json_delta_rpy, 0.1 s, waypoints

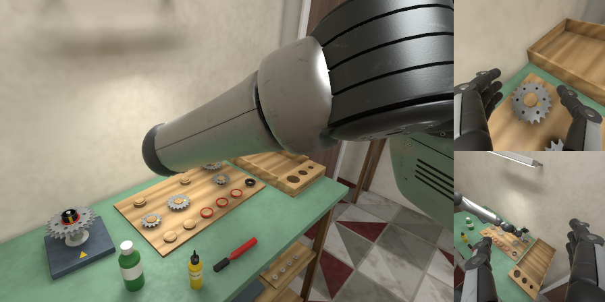R 513 -113 537, 51 81 -28, 85 -43 31, 126, tips 0 -75 145, 23 74 147, 0 74 147, -23 74 147. L 792 223 75, 82 -20 -54, -36 -91 -20, 94, tips 0 57 145, 23 -55 147, 0 -55 147, -23 -55 147. Base. Camera -116 427 603, 84 -24 -49, -27 -96 2

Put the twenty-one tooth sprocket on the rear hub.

{"right": {"position": {"x": 0.0, "y": 0.8, "z": 0.0}, "rotation": {"roll": 0.0, "pitch": -0.1, "yaw": 0.0}}, "left": {"position": {"x": -0.5, "y": 0.7, "z": -2.0}, "rotation": {"roll": -0.1, "pitch": -0.6, "yaw": -0.1}, "thumb": {"thumb_x": 0.0, "thumb_y": 0.2, "thumb_z": -0.3}, "index": {"index_x": 0.0, "index_y": -0.3, "index_z": -0.5}, "middle": {"middle_x": 0.0, "middle_y": -0.3, "middle_z": 0.0}, "ring": {"ring_x": 0.0, "ring_y": 0.5, "ring_z": -0.2}}, "base": {"forward": -0.1, "left": -0.5, "turn_left": 0.0}}
